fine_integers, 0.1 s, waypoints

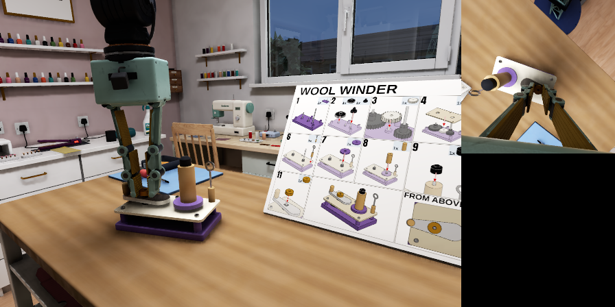R 616 148 85, 0 0 -100, -39 92 0, 23. Base. Camera 208 -296 270, 84 49 -22, 50 -87 -4
61635,14813,8451,6230,-30743,50,2298,0,0,0

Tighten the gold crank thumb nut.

61655,14807,8472,6274,-30765,26,29,-58,17,-2
